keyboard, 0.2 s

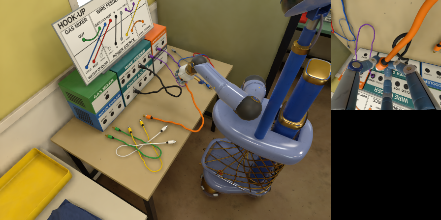R 48 900 992, -32 81 49, -85 -1 -53, 13, tips 0 -23 150, 5 9 146, -5 9 146. Base. Camera 1911, -3 76 64, 100 4 0

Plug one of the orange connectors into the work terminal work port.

> d30 f1 w45 e1 z26
